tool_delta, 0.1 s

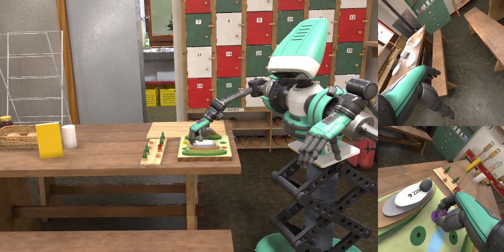R 24 649 1836, -6 100 0, -96 -5 -27, 8, tips 15 35 124, 23 58 125, 6 58 125, -10 42 56, -22 42 51. L 354 408 998, 1 100 0, 96 -1 27, 96, tips 15 12 123, 21 -106 124, 4 -106 125, -13 -107 122, -28 -104 102. Base. Camera 693, -1 29 96, 100 3 0

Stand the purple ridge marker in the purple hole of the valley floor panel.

R500500503500500500492t499509497i499495498m500496498r500501500l500500500 L500500500 B500500500
